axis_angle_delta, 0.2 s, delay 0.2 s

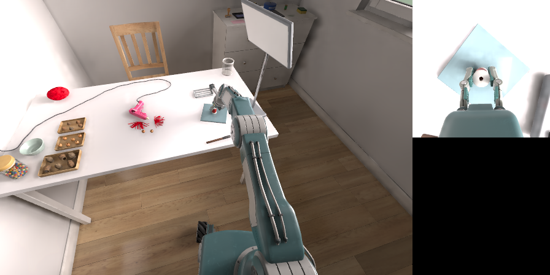R 788 193 780, 39 31 -87, 63 -77 1, 25. Base. Head 6 52. Camera 18 163 1476, 62 6 -79, 10 -100 0

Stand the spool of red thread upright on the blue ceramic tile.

position: 0.0 0.0 -0.5; rotation: 0.06 -0.99 -0.14 0.3; gripper: 5.2
base: 0.0 0.0 0.0
